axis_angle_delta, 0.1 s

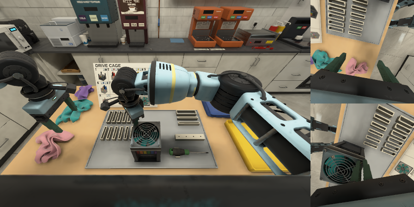R 392 91 188, 0 0 -100, 82 57 0, 7. L 366 347 244, 0 1 -100, -100 1 0, 93. Base. Head 0 46. Camera 116 0 587, 69 0 -72, 0 -100 0

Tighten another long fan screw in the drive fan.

right position: 0.0 0.0 0.0; rotation: 0.02 0.00 -1.00 27.5; gripper: 0.0
left position: 0.0 0.0 0.0
head: 0.1 0.0
